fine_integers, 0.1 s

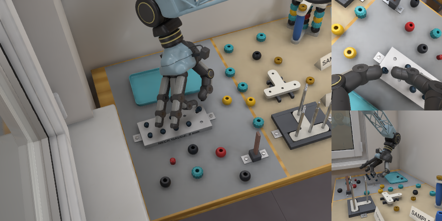R 656 299 834, -51 -24 -83, -60 78 14, 15, tips 0 -20 158, 30 125 157, 0 18 160, -30 125 156. Base. Camera -47 462 1715, 62 -6 -78, -19 -98 -8
65563,29917,83405,8721,-23905,757,1464,0,-2024,15825,3034,12479,15681,0,1770,16038,-3034,12529,15629,0,0,0

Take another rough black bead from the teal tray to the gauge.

65491,29793,83275,3238,-25460,-1292,1480,0,-2031,15824,3034,12507,15718,0,1774,16030,-3034,12578,15620,-8,1,-1
